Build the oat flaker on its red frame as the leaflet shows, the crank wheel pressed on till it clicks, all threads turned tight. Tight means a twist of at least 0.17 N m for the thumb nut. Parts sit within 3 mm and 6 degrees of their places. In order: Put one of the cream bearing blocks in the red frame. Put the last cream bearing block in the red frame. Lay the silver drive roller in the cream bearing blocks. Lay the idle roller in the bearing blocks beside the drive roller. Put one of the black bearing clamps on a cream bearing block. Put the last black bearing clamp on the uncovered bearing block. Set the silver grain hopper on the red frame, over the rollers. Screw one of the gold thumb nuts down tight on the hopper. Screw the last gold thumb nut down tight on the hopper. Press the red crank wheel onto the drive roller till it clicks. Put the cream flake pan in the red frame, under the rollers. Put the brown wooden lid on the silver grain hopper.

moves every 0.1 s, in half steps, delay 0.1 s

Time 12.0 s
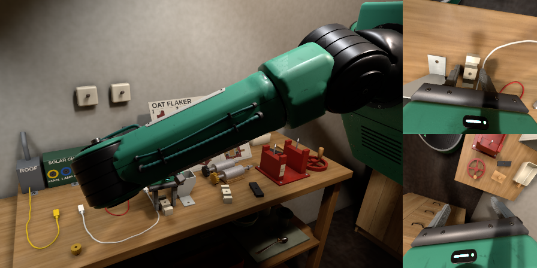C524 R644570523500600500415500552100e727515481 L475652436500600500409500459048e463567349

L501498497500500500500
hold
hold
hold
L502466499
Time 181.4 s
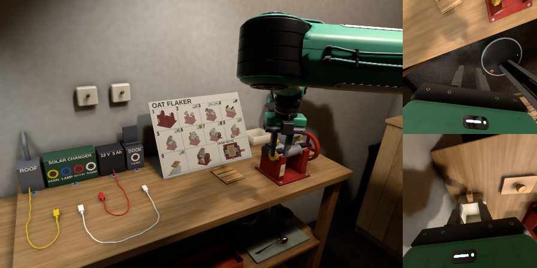C524 R590635581477597496546507412038e678540546 L561604438499600500600501497029e527518357

hold
R501510497
R502526499
R502536499
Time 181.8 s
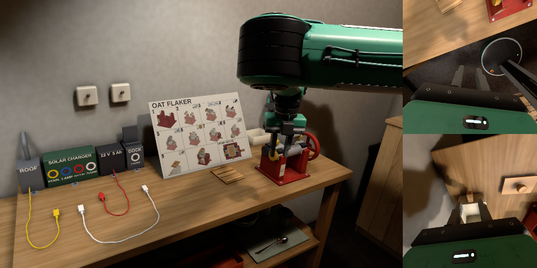C524 R590636581477597496546507412038e678541546 L561604438499600500600501497029e527518357

R500534500499500503500
R502532499
R503526501
R502514499
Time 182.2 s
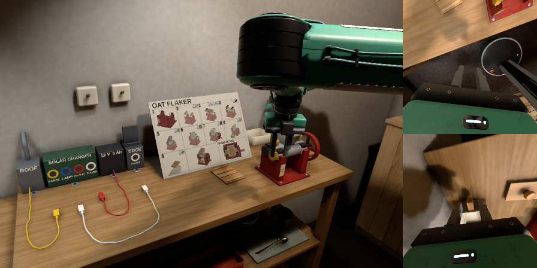C524 R590645582477597495546506412038e675548543 L561604438499600500600501497029e527518357

hold
hold
R501498497500500500471
hold
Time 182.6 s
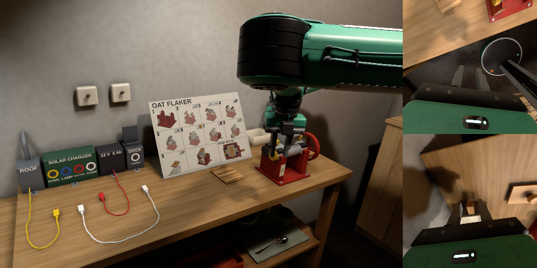C524 R590647582476597495546507412038e675549543 L561604438499600500600501497029e527518357

hold
hold
hold
L502498499
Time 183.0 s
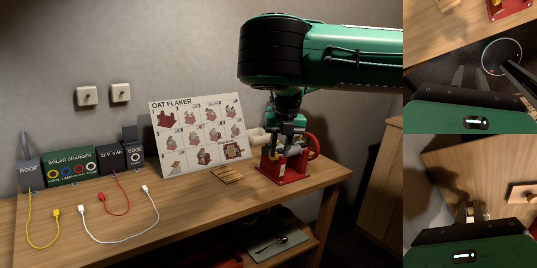C524 R590646582477597494546506412015e674549543 L561604438499600500600501497029e527518357

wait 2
R504466492502502499500
R507430485502506499500e528444524
R514398467501512502500e542414534
R521386448498518501500
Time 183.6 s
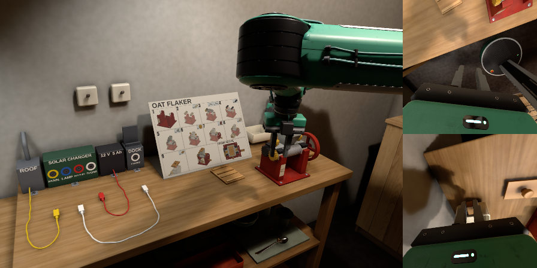C524 R590637580477597497543507410015e681537548 L561604438499600500600501497029e527518357

R523386430498522501500
R525398416498526501500
R524406406497528499500e539422507
R523412400497530499500e526424501
